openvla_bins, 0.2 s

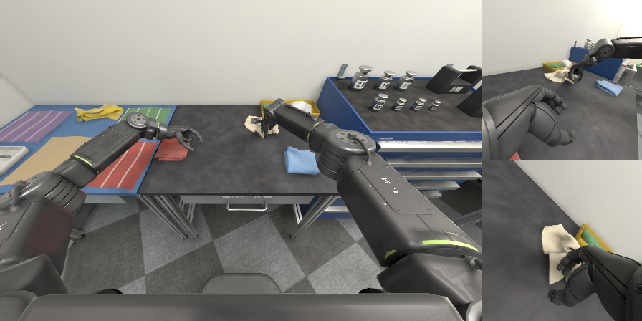R 114 -131 776, 0 68 73, -1 -73 68, 35, tips 13 15 104, 20 63 105, 5 63 105, -8 34 55, -18 33 51. L -177 -62 631, 67 70 25, -50 67 -55, 37, tips 13 -15 104, 20 -64 106, 5 -64 105, -8 -34 55, -18 -33 50. Base. Head 0 50. Camera 1347, 0 -64 -77

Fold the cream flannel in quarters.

128 131 133 128 128 128 112 128 128 128 128 128 128 128 128 128 128 128 128 128 128 128 128 128 128 128 128 128 116 128 128 128 128 128 128 128 128 128 128 128 128 128 128 128 128 128 128 128 128
